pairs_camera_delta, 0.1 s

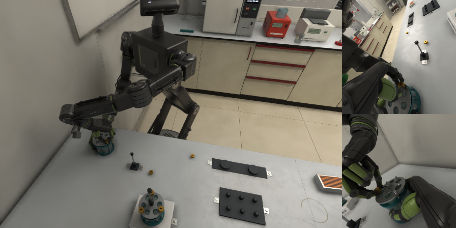R -346 158 973, 43 83 -34, -84 24 -48, 72, tips 15 10 125, 21 103 125, 4 90 126, -13 93 122, -27 93 108. L -312 127 915, -2 72 69, -94 23 -27, 9, tips 15 -34 123, 24 -58 125, 6 -58 124, -10 -43 56, -22 -42 51. Base. Camera 824, 1 -73 -69

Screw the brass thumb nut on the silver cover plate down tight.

R: position x=-1 y=+1 z=+1 rotation rx=+0.1 ry=-0.3 rz=+0.3 grip=-15 thumb thumb_x=-3 thumb_y=+25 thumb_z=-3 index index_x=+2 index_y=-11 index_z=+3 middle middle_x=+0 middle_y=-8 middle_z=+0 ring ring_x=+0 ring_y=-4 ring_z=+0 little little_x=+0 little_y=+0 little_z=+0 | L: position x=+0 y=-2 z=-2 rotation rx=+0.1 ry=-2.2 rz=-2.1 grip=-9 index index_x=+0 index_y=-1 index_z=+0 middle middle_x=+0 middle_y=-1 middle_z=+0 ring ring_x=+0 ring_y=+0 ring_z=+0 little little_x=+1 little_y=+1 little_z=+0 | base forward=+0 left=+0 turn_left=+0.0
